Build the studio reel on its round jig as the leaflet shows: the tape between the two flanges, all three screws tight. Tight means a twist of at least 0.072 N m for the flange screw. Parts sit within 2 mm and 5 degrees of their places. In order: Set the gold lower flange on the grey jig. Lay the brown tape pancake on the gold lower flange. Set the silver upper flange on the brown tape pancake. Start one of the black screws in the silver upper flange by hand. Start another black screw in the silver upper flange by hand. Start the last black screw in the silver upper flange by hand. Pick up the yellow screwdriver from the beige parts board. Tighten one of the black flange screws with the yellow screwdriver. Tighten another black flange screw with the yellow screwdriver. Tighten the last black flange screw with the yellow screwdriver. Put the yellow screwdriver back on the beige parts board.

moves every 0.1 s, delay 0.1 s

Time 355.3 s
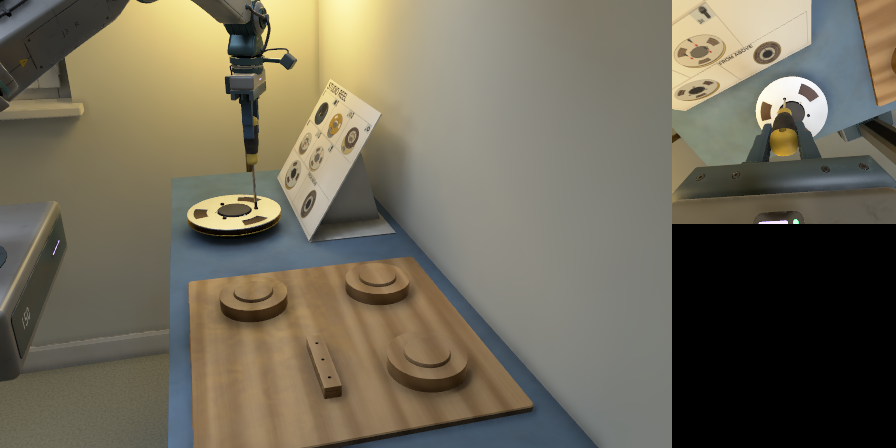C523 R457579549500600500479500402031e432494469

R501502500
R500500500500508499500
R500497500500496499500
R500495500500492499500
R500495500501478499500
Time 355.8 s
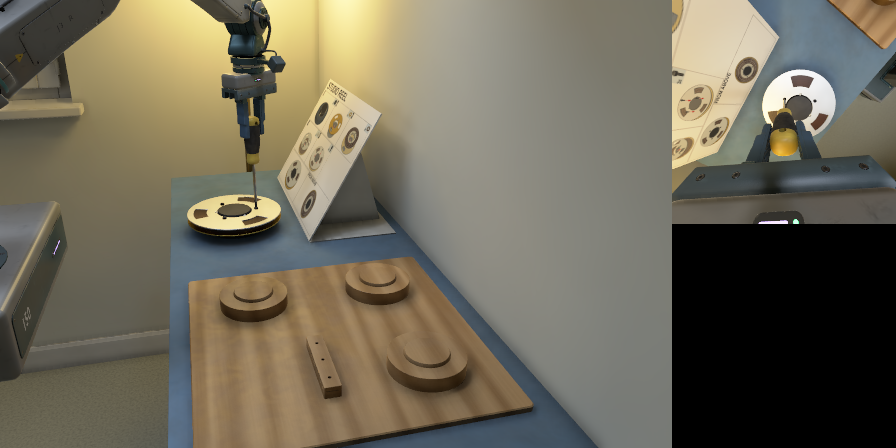C523 R457579550500600499439499421031e429493471

R499497500500461500500
R499499500499448500500e513506494
R499500499499442500500
R499500498500439500500
R499500499500439500500
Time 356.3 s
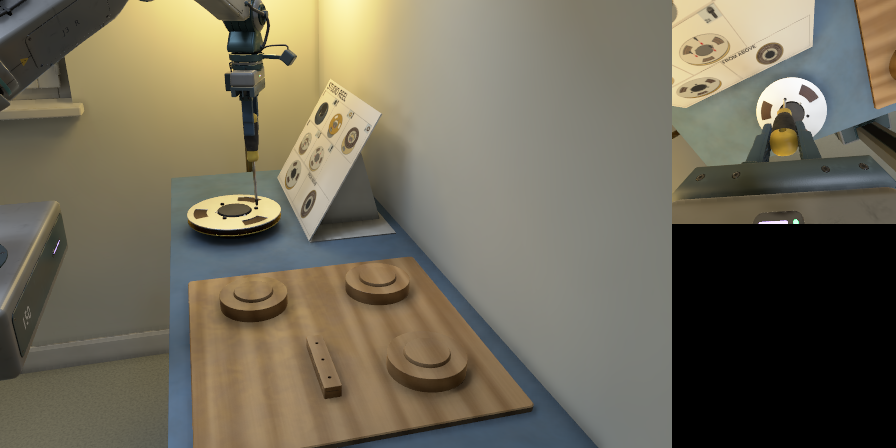C523 R457578550500600499503499400031e433494469

R499500500500439500500
R499500499499438500500
R500500498499438500500e512509494
R500499498500438500500
R500500498500438500500
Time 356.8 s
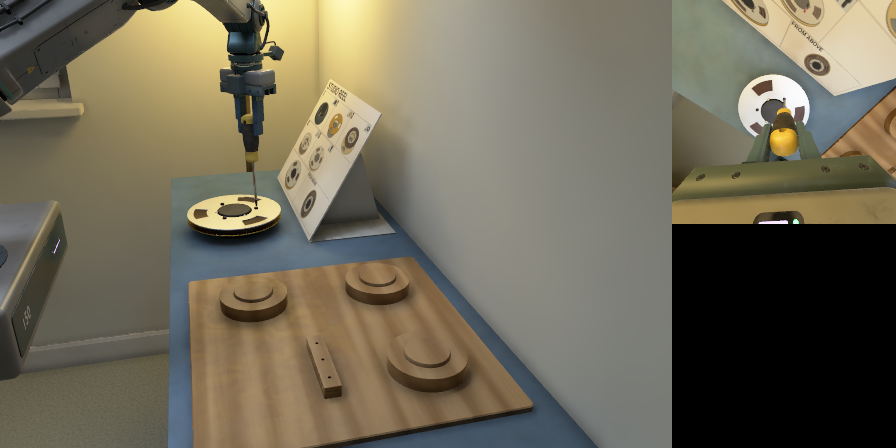C523 R456578549500600500589500455031e439497466

R500500498500438500500
R500500499500438500500e511511495
R501499499500440500500
R501500499500451499500
R500499500500464499500
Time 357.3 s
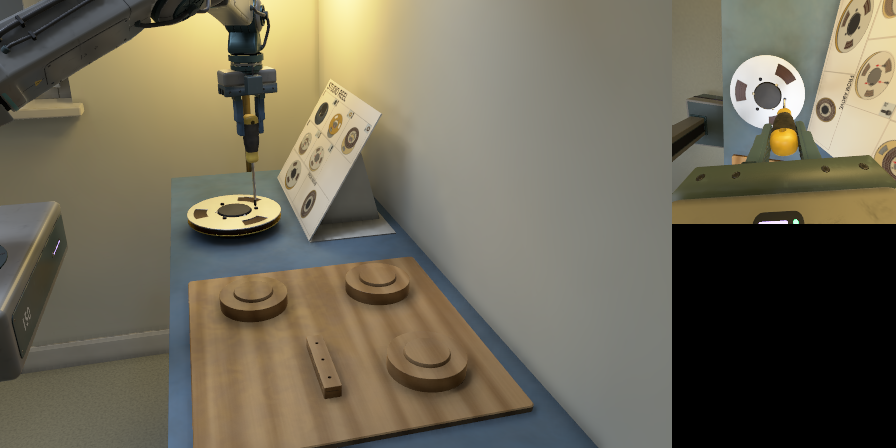C523 R457578549500600500583500556031e444502463

R500500500500480500500
R501500499500492500500
hold
hold
R500499500500500500500
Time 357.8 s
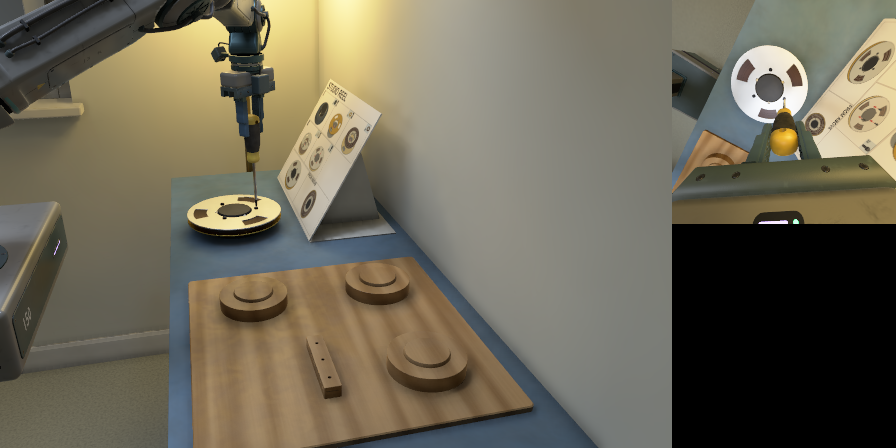C523 R457578549500600500559499581031e445502463

hold
hold
R499502500
R499504500
R499506500500502500500
